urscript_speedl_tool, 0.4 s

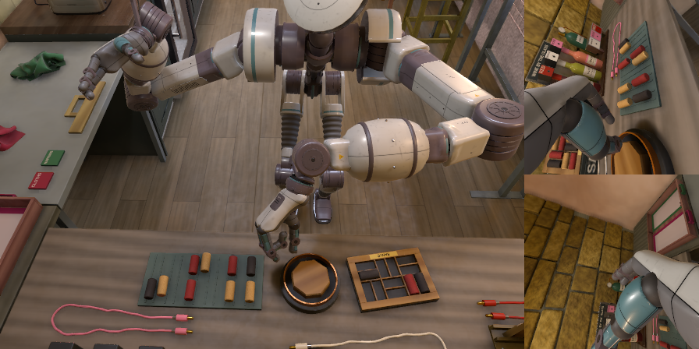R -369 526 723, 28 -15 -95, -89 32 -32, 119, tips 21 -14 152, 30 130 154, 6 130 155. L 16 864 436, 21 88 -43, 89 2 46, 14, tips 22 -34 153, 23 -82 155, 9 -54 92. Base. Camera 981, -3 78 62, 100 4 0

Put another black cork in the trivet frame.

speedl(in_tool([0.000, 0.000, 0.000, 0.00, 0.00, 0.00]), a=5) # right
rq_move(0) # right
set_thumb([0.000, 0.000, 0.000]) # right
set_index([0.000, 0.000, 0.000]) # right
set_middle([0.000, 0.000, 0.000]) # right
speedl(in_tool([0.081, -0.101, 0.015, 0.31, 0.04, 0.62]), a=5) # left
rq_move(226) # left
set_thumb([0.000, 0.000, 0.000]) # left
set_index([0.000, 0.000, 0.000]) # left
set_middle([0.000, 0.000, 0.000]) # left
set_base([0.000, 0.000, 0.000])
